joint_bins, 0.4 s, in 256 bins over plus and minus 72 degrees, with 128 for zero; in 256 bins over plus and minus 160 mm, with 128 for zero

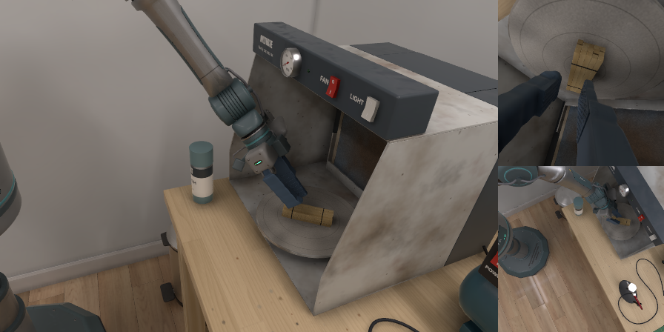R joints -31 66 79 -96 19 116, 737 338 83, 65 3 -76, -7 100 -3, 26. Torso joints 306. Camera 854 -285 554, -30 79 -54, 92 38 4

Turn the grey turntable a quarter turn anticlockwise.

131 124 147 105 134 153 0 128
